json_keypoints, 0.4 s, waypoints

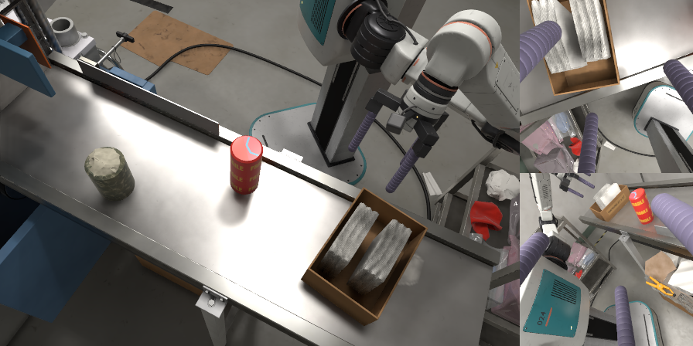R 450 -57 1308, -14 96 -24, 95 20 25, 116. L 252 587 1179, 36 26 -90, 58 -81 0, 116. Camera 635 855 1803, -21 -44 -87, -95 32 7
{"right": {"points": [467.6, -172.1, 1336.7, 385.9, -70.6, 1291.6, 514.8, -43.0, 1325.1]}, "left": {"points": [209.3, 556.4, 1286.5, 291.4, 532.0, 1178.5, 212.8, 642.4, 1178.9]}}

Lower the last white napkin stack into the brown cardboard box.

{"right": {"points": [467.2, -172.2, 1336.8, 385.6, -70.6, 1291.6, 514.5, -43.1, 1325.3]}, "left": {"points": [208.7, 555.4, 1285.6, 290.7, 530.9, 1177.7, 212.0, 641.3, 1177.9]}}
